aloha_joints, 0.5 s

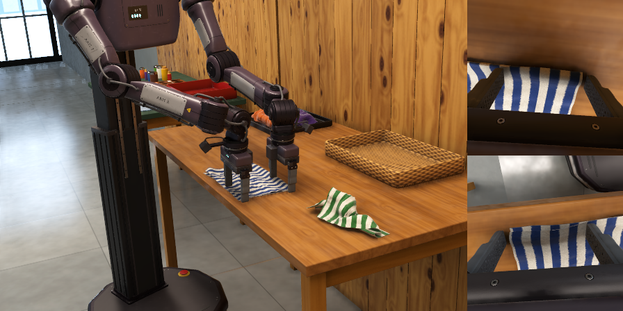R joints 33 -5 -30 45 -58 -71 13, 482 5 18, -9 3 -100, -94 32 10, 100. L joints 25 -1 -11 54 -23 -84 -76, 534 137 18, -9 3 -99, 94 -32 -10, 100. Torso joints 879. Base. Camera 1588 -969 588, -72 63 -30, 67 74 -6
[0.438, -0.023, -0.187, 0.946, -0.395, -1.468, -1.329, 0.91, 0.572, -0.094, -0.531, 0.778, -1.006, -1.241, 0.218, 0.91, 0.879, 0.000, 0.000, 0.000]

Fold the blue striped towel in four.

[0.406, -0.018, -0.181, 0.988, -0.405, -1.481, -1.324, 0.91, 0.545, -0.091, -0.532, 0.813, -1.021, -1.255, 0.240, 0.91, 0.878, 0.000, 0.000, 0.000]
